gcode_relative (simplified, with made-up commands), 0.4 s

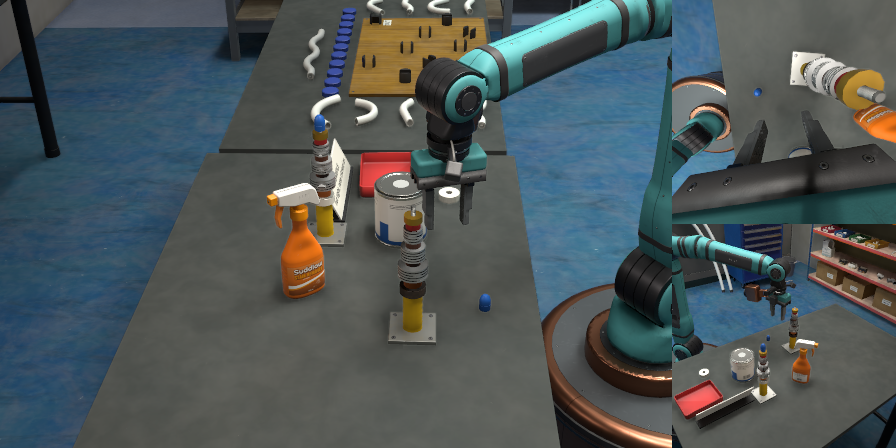R 578 198 186, 0 0 -100, 100 4 0, 48. Camera 939 1421 967, -12 -84 -53, -98 17 -4

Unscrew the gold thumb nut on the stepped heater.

G91 G1 X45.0 Y25.1 Z56.3 A0.0 B0.1 C-9.0 S48.4
